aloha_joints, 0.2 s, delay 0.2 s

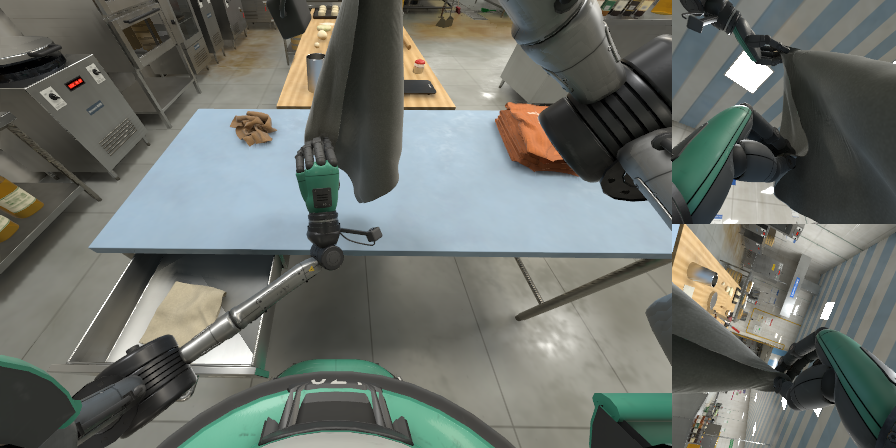R joints 95 15 -58 108 8 -104 -14, 529 -45 1356, 70 -68 -22, 71 68 18, 0, tips 16 44 122, 21 58 125, 4 55 124, -13 53 122, -28 55 109. L joints 20 15 -52 97 -118 -65 112, 517 23 1067, 98 10 16, 16 0 -99, 0, tips 15 -40 125, 20 -52 126, 3 -49 126, -13 -47 122, -27 -49 109. Torso joints 287. Base. Head 0 48. Camera 113 0 1334, 61 0 -80, 0 -100 0
[0.356, 0.256, -0.907, 1.684, -2.056, -1.136, 1.950, 0.00, 0.015, -0.040, 0.125, 0.020, -0.052, 0.126, 0.003, -0.049, 0.126, -0.013, -0.047, 0.122, -0.027, -0.049, 0.109, 1.662, 0.258, -1.017, 1.889, 0.132, -1.821, -0.238, 0.00, 0.016, 0.044, 0.122, 0.021, 0.058, 0.125, 0.004, 0.055, 0.124, -0.013, 0.053, 0.122, -0.028, 0.055, 0.109, 0.287, 0.000, 0.000, 0.000, 0.000, 0.838]

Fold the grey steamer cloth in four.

[0.272, 0.264, -0.826, 1.857, -1.882, -0.996, 1.763, 0.00, 0.017, -0.061, 0.117, 0.019, -0.038, 0.121, 0.004, -0.043, 0.123, -0.013, -0.048, 0.122, -0.027, -0.049, 0.109, 1.606, 0.291, -0.938, 1.930, 0.160, -1.804, -0.174, 0.00, 0.017, 0.053, 0.119, 0.020, 0.050, 0.122, 0.005, 0.053, 0.123, -0.013, 0.053, 0.122, -0.027, 0.055, 0.109, 0.287, 0.000, 0.000, 0.000, -0.001, 0.837]
